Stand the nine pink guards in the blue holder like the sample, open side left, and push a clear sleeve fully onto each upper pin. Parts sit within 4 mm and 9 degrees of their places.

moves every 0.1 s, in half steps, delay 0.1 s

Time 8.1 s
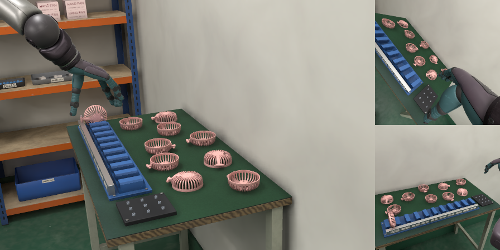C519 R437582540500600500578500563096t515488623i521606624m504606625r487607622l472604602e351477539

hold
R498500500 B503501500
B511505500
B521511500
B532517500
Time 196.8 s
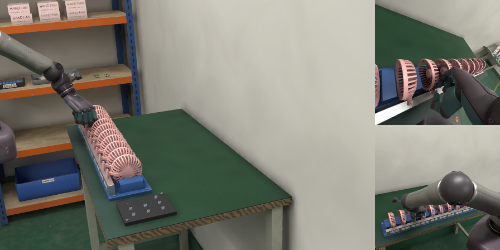C519 R398639668497600503589505455006t518532606i518562608m506543573r490540565l479539558e316533635

R512448385l500500501
R526456362500500498500
R535466353
R544476350498500498500
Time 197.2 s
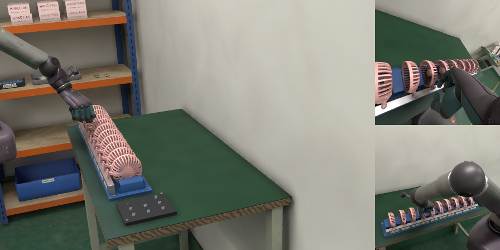C519 R400631654497600504589505455006t518532606i518562608m506543574r490541566l478539559e315523627

R550480348
R556484349
R558488349498500500500
R560492351
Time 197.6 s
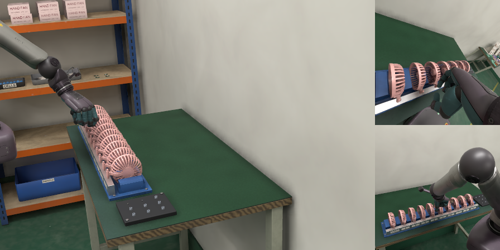C519 R408628630498600503589504455006t518532606i518562608m506543574r490541566l478539559e320515621

R562496352498500498500
R563498354498500498500
R567500354
R569502356498500498500
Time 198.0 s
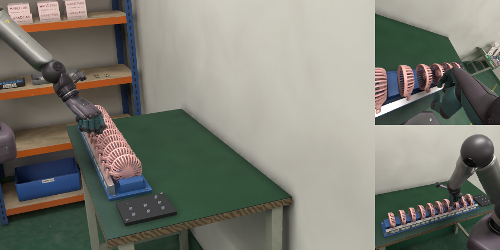C519 R418627607498600503589503455006t518532606i518562608m506543574r490541566l478539559e334509619

R573506357498500498500
R575510359
R577514361498500498500
R581518364
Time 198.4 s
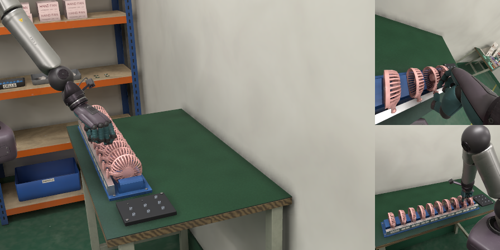C519 R430628584498600502590503455006t518532606i518562608m506543574r490541566l478539559e356505613

R584524366
R588528368
R593536375498500498500e632532411
R599544384e627544417
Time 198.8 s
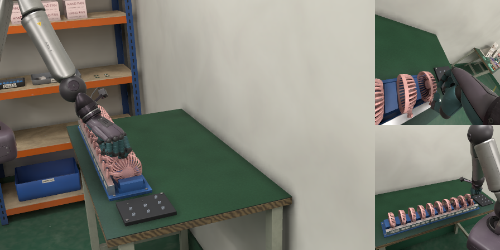C519 R443631563498600501590502456006t518532606i518562608m506543574r490541566l478539559e379505599

R603558400e624562426
R609572419
R598580444
R580576470
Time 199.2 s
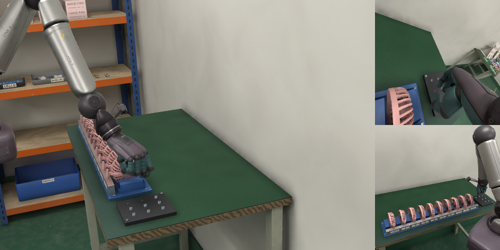C519 R460640547499600500590501456006t518532606i518562608m506543574r490541566l478539559e399513586

R551562489
R528544499
R512526501
R502514500
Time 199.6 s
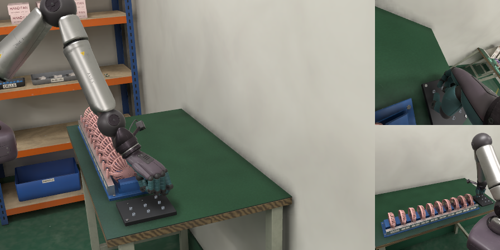C519 R471651543499600501590501456006t518532606i518562608m506543574r490541566l478539559e411524583

R498506500500500498500
hold
R498498500
hold
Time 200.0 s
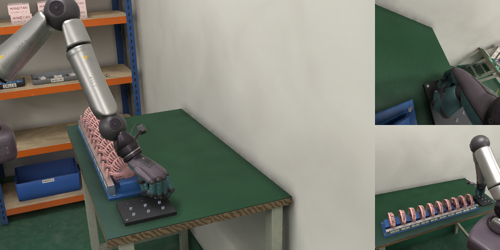C519 R472653543500600500590501456006t518532606i518562608m506543574r490541566l478539559e412526584

hold
hold
hold
R498500502
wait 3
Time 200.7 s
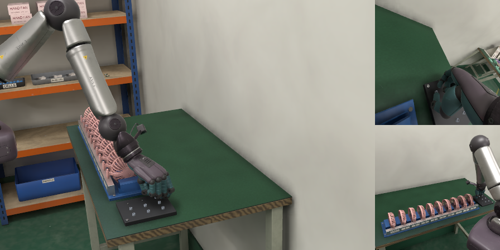C519 R472653544500600501590500456006t518532606i518562608m506543574r490541566l478539559e412526585

R498498500
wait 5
Rt500505500i501495500
R498498498498502500500
Ri501495500
Rt500501500i500495500
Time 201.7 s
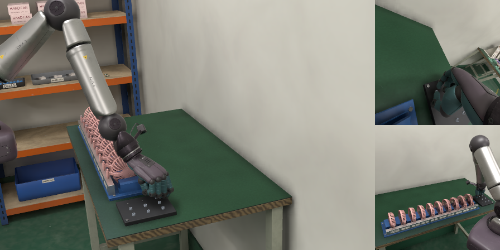C519 R472653544500600500590500456000t517536607i519558608m506543574r490541566l478539559e412527585

Rt500497500i500495500
Ri500495500
Rt500500499i500498499
Rt500504498i500498498m500500497r500500498l501501498
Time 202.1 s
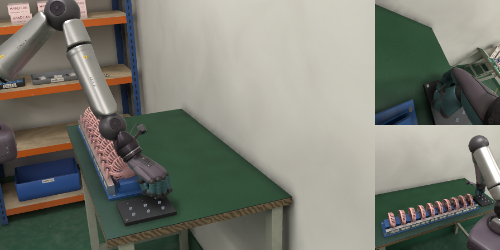C519 R472653543500600500589500455000t517534607i519553608m506543574r490541566l478539559e412527586

Rt500504500i500498500m500501500r500500501l501500500
Rt500500501i500499500m500500501r500500501
Rt501502499i501497499m500500501r499500500l500499500
Ri501497498m500500497r500500497l500500498
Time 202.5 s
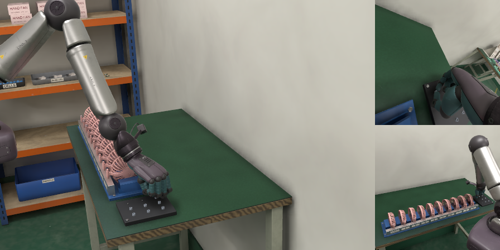C519 R472653543500600500589500455000t517535607i519553608m506543574r490540566l479539559e412527586

R498500500t501504498i501496498m500500497
Rt500504499m500500497r500500497l501500497
Rm500500497r500500497l501500497
Rm500500497
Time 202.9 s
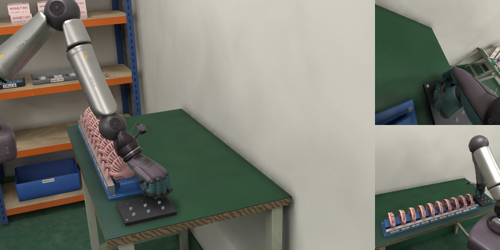C519 R472653543500600500589500455000t518535606i520552608m506543571r490540563l479539556e412527586

Rl501499500
Rl501500501
hold
Rl501500501
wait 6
R498498500
R498496500
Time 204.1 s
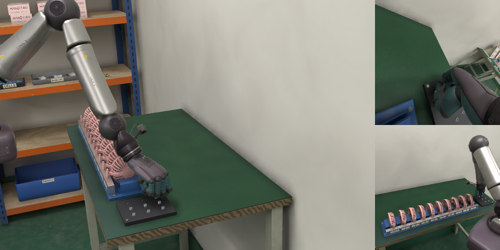C519 R471653543500600500589500455000t518536606i520552608m506543568r490540561l480538556e412527586

R498494500
R498492500
R498490500
R498486500
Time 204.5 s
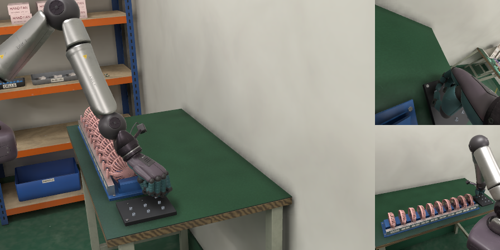C519 R471652543500600500589500455000t518536607i520552608m506543568r490540561l480538556e411526586

R492480497
R484474496
R468462499
R451450503
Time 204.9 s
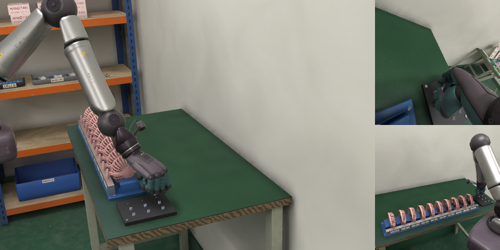C519 R471650543500600500589500455000t518536607i520552608m506543568r490540561l480538556e410524585

R432436519
R416430537502500500500
R407432559
R406438577
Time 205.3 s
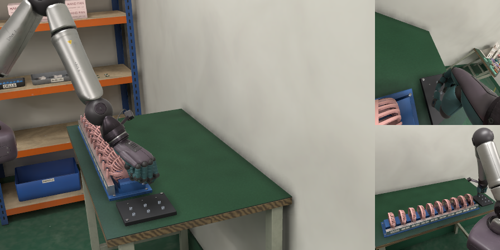C519 R462640545500600500589500455000t518536607i520552608m506543568r490540561l480538556e400515587

R408448591
R411456599502500502500
R415464606
R420470608
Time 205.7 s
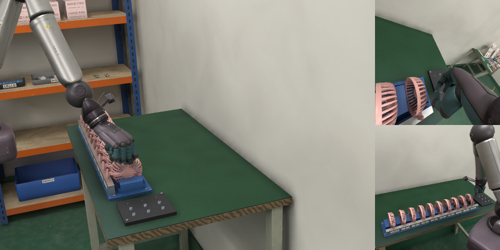C519 R447631559500600500589500455000t518536607i520552608m506543568r490540561l480538556e382506597

R424476613502500502500
R425480617
R429484619
R431488622
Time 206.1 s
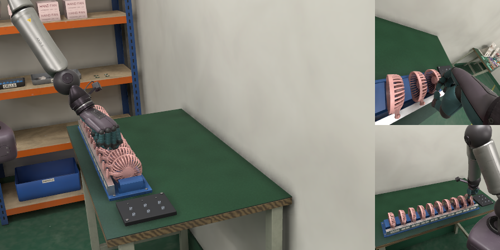C519 R434627577499600501589501455000t518536607i520552608m506543568r490540561l480538556e362504609

R435492622502500502500e378516536
R437494624
R441496625
R441500625502498502500
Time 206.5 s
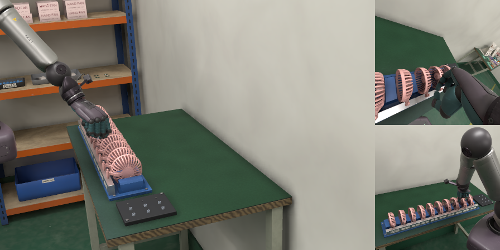C519 R423625597498600502589502455000t518536607i520552608m506543568r490540561l480538556e341507617

R445502627
R447506627504500502500
R450510630
R452514630
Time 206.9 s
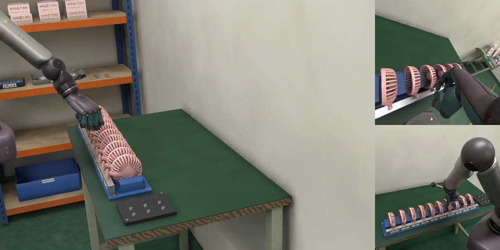C519 R414626618498600502589503455000t518536607i520552608m506543568r490540561l480538556e327512620

R456520630
R463524627502498502500
R474530612
R486532591
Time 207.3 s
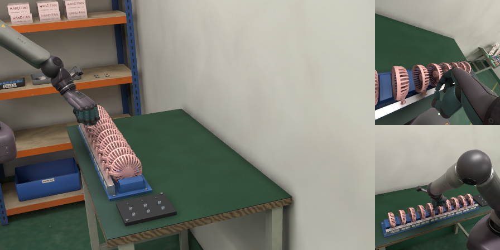C519 R407629639498600503589503455000t518536607i520552608m506543568r490540561l480538556e319519625

R498530562502500502500
R506526539
R506518519
hold
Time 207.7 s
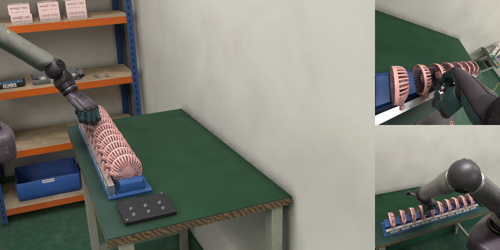C519 R406634651497600503589504455000t518536607i520552608m506543568r490540561l480538556e319525630

R502502500
hold
hold
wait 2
R500498496
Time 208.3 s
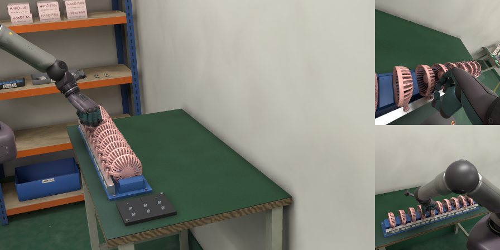C519 R406635653496600504589505455000t518536607i520552608m506543568r490540561l480538556e320526631

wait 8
R490502499
R482506500
R480508502
R486510501
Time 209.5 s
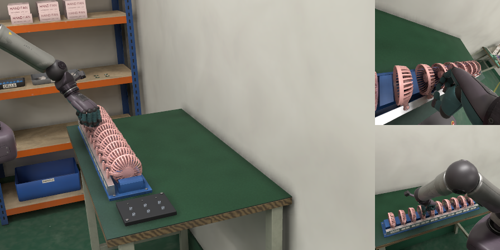C519 R405635653496600504589505455000t518535607i519553609m506543568r490540561l480538556e319526631

R494510499
R498510500
R498510498
R498508498
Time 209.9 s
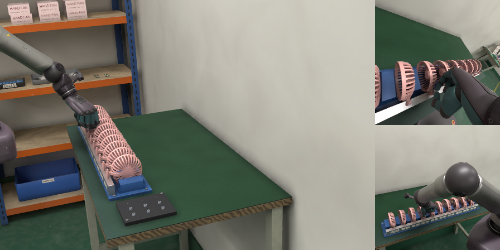C519 R404637653496600504589505455000t518535607i519553609m506543568r490540561l480538556e318527632

hold
R500502498
hold
hold
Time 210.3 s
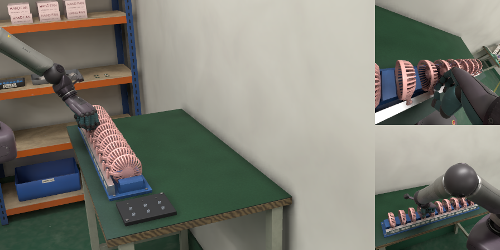C519 R403638653496600504589505455000t518535607i519553609m506543568r490540561l480538556e318528632

hold
R500502498
hold
R500504498
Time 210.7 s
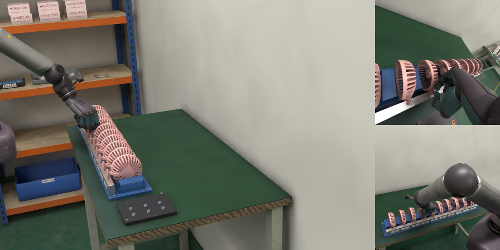C519 R404638653496600504589505455000t518535607i519553609m506543568r490540561l480538556e319528632

R500504498
R500506498
hold
R500504498
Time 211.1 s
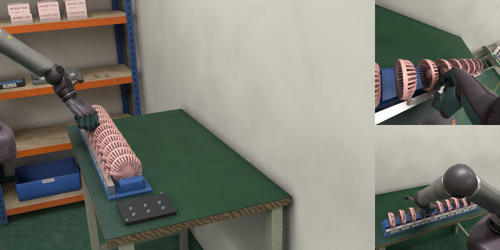C519 R404639653496600504589505455000t518535607i520552608m506543568r490540561l480538556e319528633

hold
hold
Rt500502499i500498499
Rt500500501i500500501
Rt500498500i500502500
